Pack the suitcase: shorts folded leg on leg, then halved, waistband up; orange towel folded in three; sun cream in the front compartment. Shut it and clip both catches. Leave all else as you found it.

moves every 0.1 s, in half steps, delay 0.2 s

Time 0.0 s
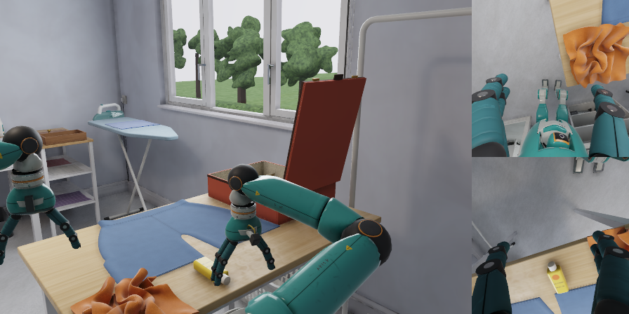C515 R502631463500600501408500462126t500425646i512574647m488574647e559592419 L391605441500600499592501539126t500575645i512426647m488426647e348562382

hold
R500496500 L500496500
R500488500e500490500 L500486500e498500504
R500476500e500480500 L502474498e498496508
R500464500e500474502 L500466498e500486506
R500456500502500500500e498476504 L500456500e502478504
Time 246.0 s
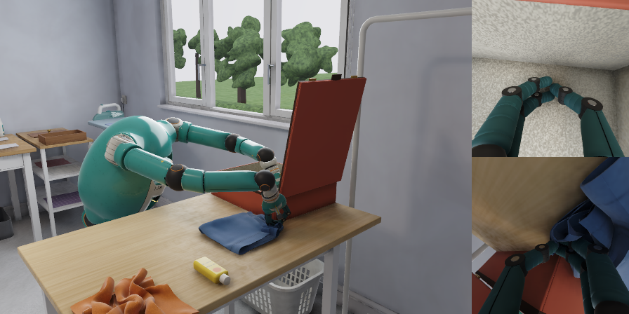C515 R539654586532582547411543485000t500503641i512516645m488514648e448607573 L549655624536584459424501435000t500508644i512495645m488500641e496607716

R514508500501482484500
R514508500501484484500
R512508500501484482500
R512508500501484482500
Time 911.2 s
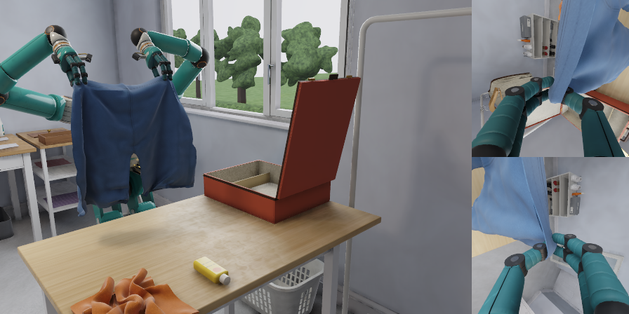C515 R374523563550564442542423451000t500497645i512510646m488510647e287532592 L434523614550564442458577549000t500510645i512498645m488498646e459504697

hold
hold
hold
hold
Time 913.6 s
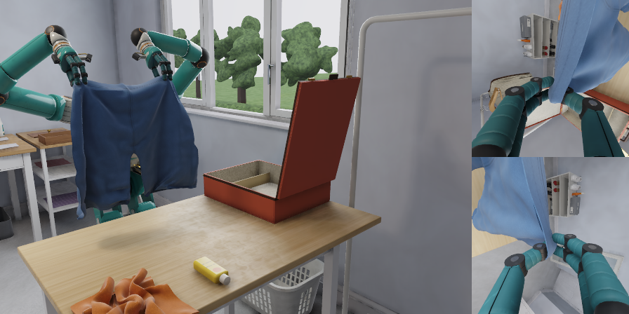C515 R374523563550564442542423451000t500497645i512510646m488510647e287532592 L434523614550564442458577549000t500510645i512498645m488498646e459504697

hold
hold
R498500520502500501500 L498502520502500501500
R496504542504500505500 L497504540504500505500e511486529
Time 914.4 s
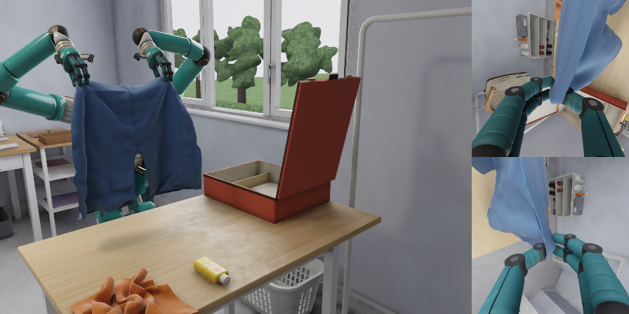C515 R373525573547568444545427448000t500497645i512510646m488510647e289530592 L433525624548569445455573552000t500510645i512498645m488498646e462501705

R489532558513500510500e498484508 L487534557513500510500e512496530
R487538550513500513500e489486510 L485540549515500511500e514506515
R482542543513500513500 L485542542513500513500e512510507
R481544536516500512500 L482544534515498514500e511510502
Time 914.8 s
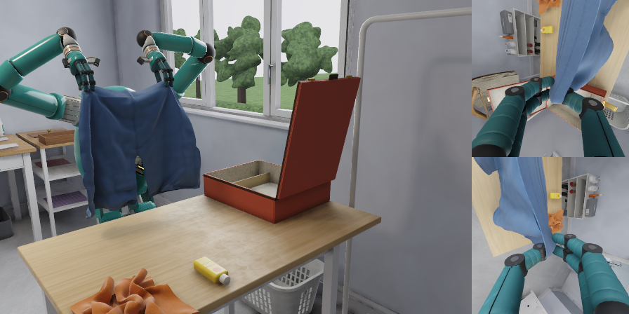C515 R371533589540578452551438441000t500497645i512510646m488510647e289528593 L430534640541578453449563559000t500510645i512498645m488498646e465501712

R481552528519500516500 L479552527519500516500
R481558521520498517500 L481560521520500517500
R489560510517498515500 L489562510517500515500
R501560498513500510500 L502560497513500510500
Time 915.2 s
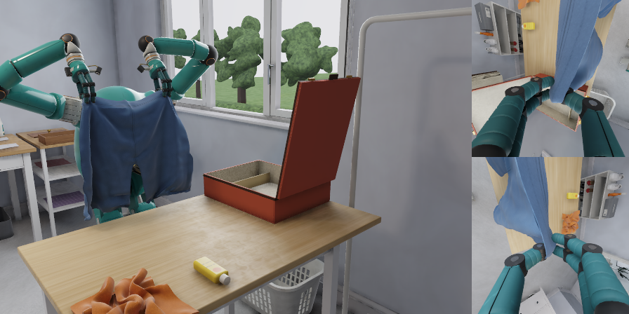C515 R367543595532586461556450435000t500497645i512510646m488510647e287529593 L426544646533586462444551565000t500511645i512498645m488498646e468504711

R517556482508500507500 L518556481508500507500
R528552468504500505500 L529554466504500505500
R537550457503500502500 L539550458503500502500
R539550453503500502500 L541550454503500502500e514532488
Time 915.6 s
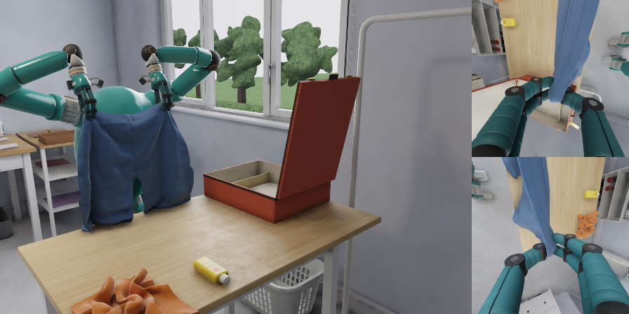C515 R369557592526592469560460431000t500497645i512510646m488510647e289533591 L429559643526591469440540569000t500511645i512498645m488498646e472512707

R538550455503500502500 L540550456
R536550459 L537548457502500501500
R535550460 L535548460
R532548461 L534548462
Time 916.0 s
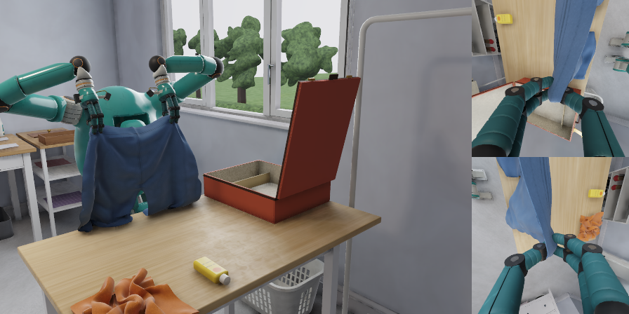C515 R377567583524593472561463430000t500497645i512510646m488510647e295540587 L436568634525592471439538570000t500511645i512498645m488498646e474519704

R533548464 L534550462e512544484
R534550462 L534550462
R535548460e522522490 L534550462
R532548461e523520493 L535548460
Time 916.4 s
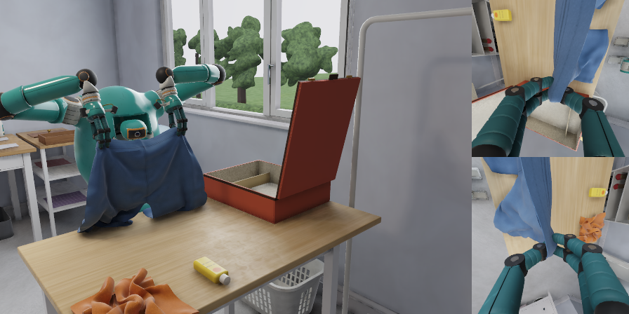C515 R385578575524593471561462430000t500497645i512510646m488510647e300546584 L444580626525593472439537570000t500511645i512498645m488498646e476528700

R532546461 L534546462
R534546462 L535546460
R534550462 L537550461
R535548460 L537546461
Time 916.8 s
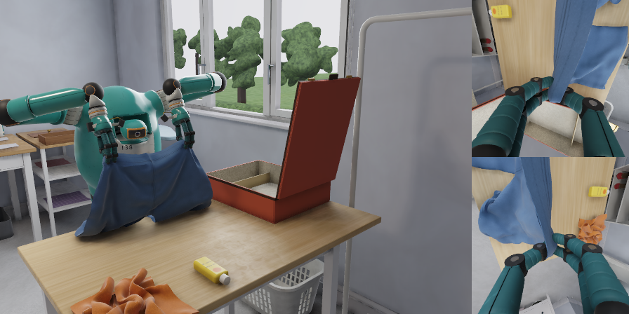C515 R392589566524593471561462430000t500497645i512510646m488510647e306551582 L451590617525593472439537570000t500511645i512498645m488498646e476535696

R530540464 L530540464
R526534471 L526534471
R520526477 L520526477
R514518485 L514518485
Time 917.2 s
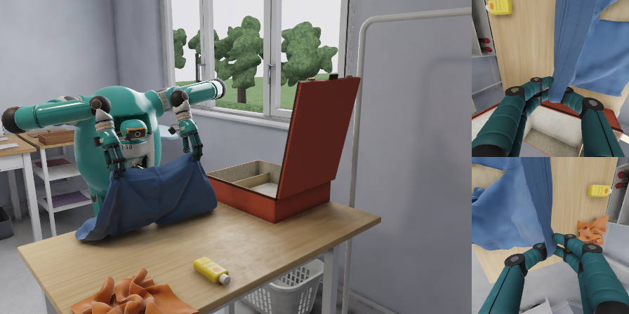C515 R400600557524593471560463430000t500497645i512510646m488510647e312557581 L459601608524593472439537570000t500511645i512498645m488498646e476541693

R507508492 L507510492
R501502498
hold
hold
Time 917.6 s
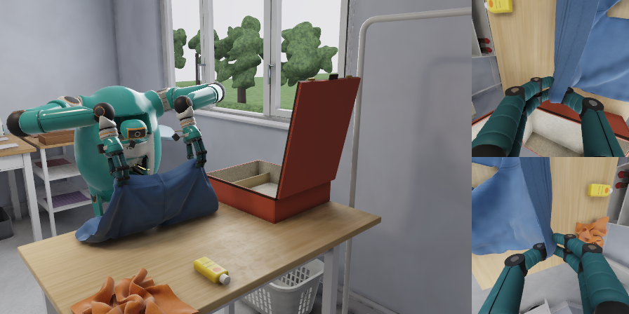C515 R402602555524593471561462430000t500497645i512510646m488510647e314558581 L461604606524593472439537570000t500511645i512498645m488498646e475543691

hold
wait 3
E497509
E489532
E478564
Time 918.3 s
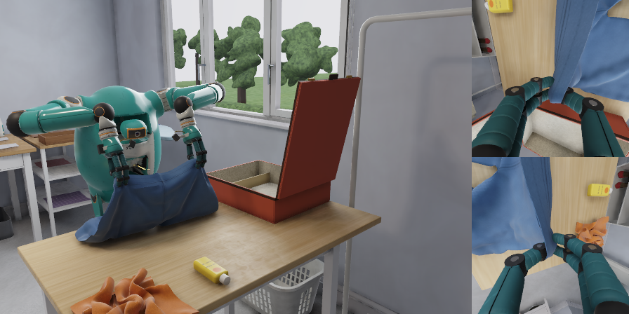C515 R402602555524593471560462430000t500497645i512510646m488510647e314558581 L461604606525593472439538570000t500511645i512498645m488498646e475543691

E470590
E467598
E472585
E482555
